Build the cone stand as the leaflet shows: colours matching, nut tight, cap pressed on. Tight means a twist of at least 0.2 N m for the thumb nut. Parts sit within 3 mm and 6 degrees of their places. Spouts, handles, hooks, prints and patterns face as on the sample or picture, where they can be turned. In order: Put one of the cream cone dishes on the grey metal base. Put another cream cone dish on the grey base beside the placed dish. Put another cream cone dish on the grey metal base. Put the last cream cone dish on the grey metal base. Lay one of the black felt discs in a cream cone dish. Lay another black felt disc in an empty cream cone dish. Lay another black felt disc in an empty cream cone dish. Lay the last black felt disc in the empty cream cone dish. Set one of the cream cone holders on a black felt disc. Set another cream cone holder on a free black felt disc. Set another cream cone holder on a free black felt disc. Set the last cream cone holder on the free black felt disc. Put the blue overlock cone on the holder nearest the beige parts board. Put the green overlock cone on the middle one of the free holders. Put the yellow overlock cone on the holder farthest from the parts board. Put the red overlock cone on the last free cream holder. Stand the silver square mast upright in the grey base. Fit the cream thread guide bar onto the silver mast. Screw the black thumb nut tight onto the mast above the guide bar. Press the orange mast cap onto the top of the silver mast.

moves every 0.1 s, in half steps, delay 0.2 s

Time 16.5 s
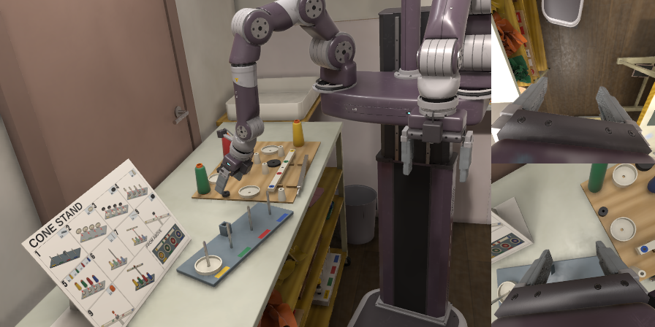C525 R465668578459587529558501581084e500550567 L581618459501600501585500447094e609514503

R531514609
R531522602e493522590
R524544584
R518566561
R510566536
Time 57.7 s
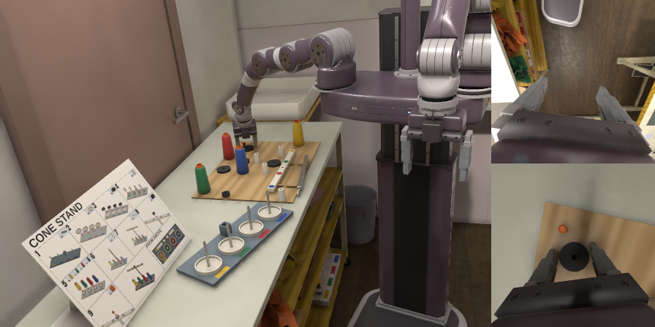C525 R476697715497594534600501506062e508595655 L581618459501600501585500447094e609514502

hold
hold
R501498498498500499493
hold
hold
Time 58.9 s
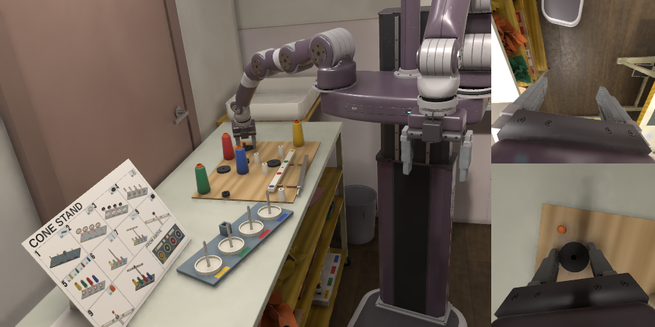C525 R476697715499594534600501501055e508596654 L581618459501600501585500447094e609514502

R502452499
R502422501
R502402494
R499390483
R497394466500496500500
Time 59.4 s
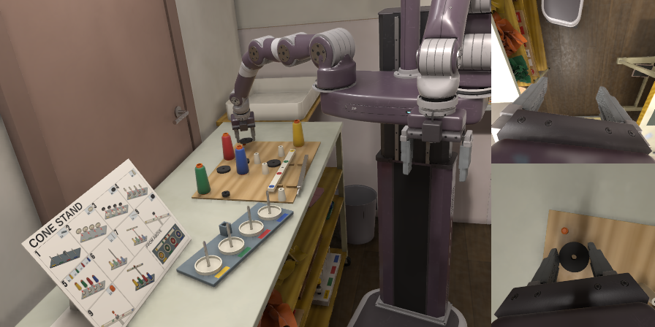C525 R476685715499594534600501502055e507585656 L581618459501600501585500447094e609514502

R493420436500492500500
R489448407498488499500
R486472390498486499500
R485486385498486499500
R486494382498486499500
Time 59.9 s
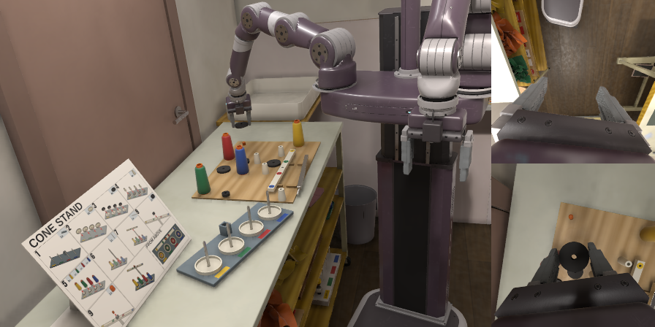C525 R474665700496594535600501508055e504556651 L581618459501600501585500447094e609514502

R488494382498484499500
R488494380498484499500
R488494382498486499500
R488494382498486499500
R487496384498484499500
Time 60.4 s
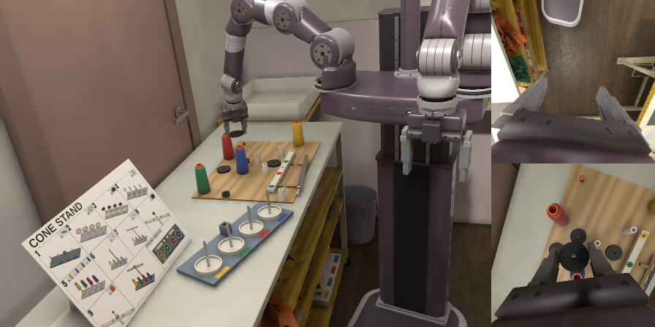C525 R469663669492594534598501522055e498546635 L581618459501600501585500447094e609514502

R487496384498484499500
R487494384498484499500
R487494386500484500500
R487494386500484500500
R487494386498486499500
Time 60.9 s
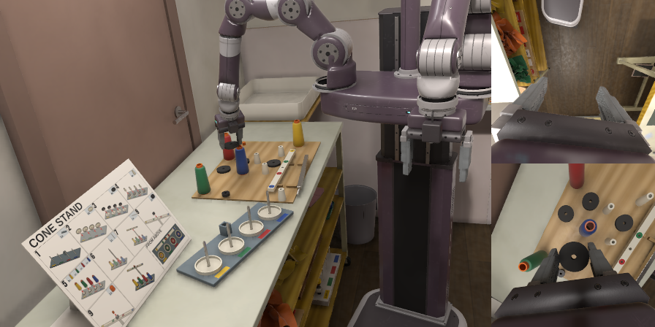C525 R465662639487594532594501535055e494542615 L581618459501600501585500447094e609514502

R487494386498486499500
R485492385498484499500
R485492385498484499500
R485494385498484499500
R485494385500484500500
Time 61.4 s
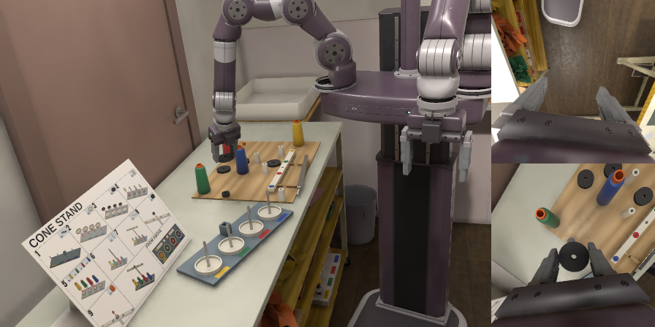C525 R461660609483594530588500548055e492540594 L581618459501600501585500447094e609514502

R484492387499484502500
R485492385498484501500
R485494385498484499500
R485494385498484499500
R485494385498486499500
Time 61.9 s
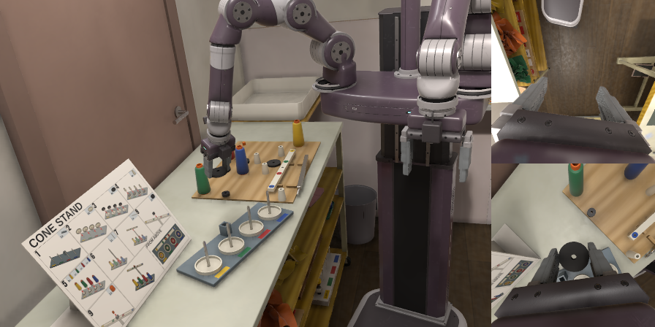C525 R457659579479594528580500560055e492539573 L581618459501600501585500447094e609514502

R485492385499486502500
R485492384499484502500
R485492384498484499500
R485494385498484499500
R485494385498484499500
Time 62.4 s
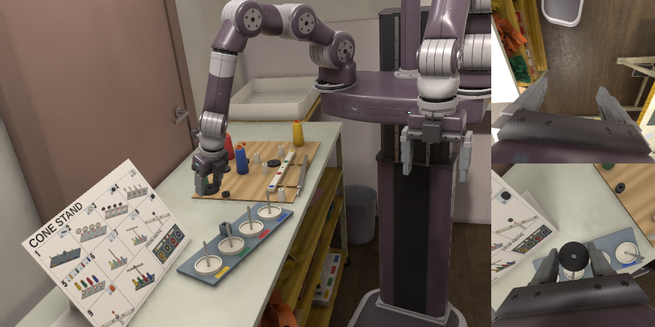C525 R452657548476594525572500570055e495542555 L581618459501600501585500447094e609514503

R485498385498484501500
R486506390498486501500
R488534409499488502500
R493562431500490500500
R496566462
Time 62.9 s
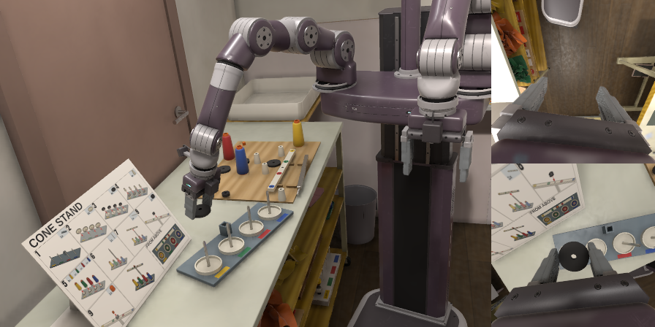C525 R448658519473594522562500579055e499552541 L581618459501600501585500447094e609514503

R498550487
R501526498498498501500
hold
hold
hold
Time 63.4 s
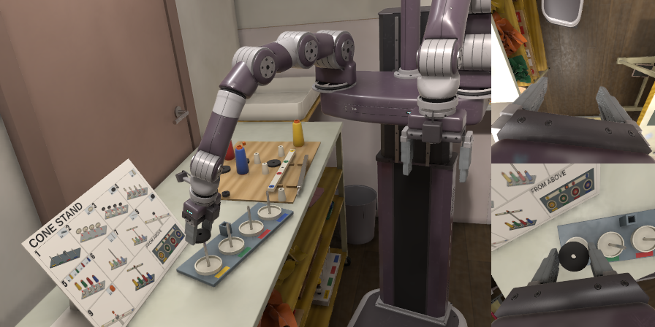C525 R447670512473594521559499581055e498568536 L581618459501600501585500447094e609514503

hold
hold
hold
R503498505
hold
R503498503
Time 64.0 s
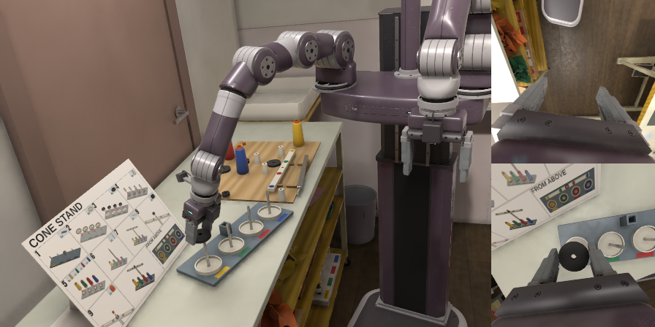C525 R447670512472594520559500581055e498568536 L581618459501600501585500447094e609514503

hold
hold
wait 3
R506508502
R508516502
R508518502
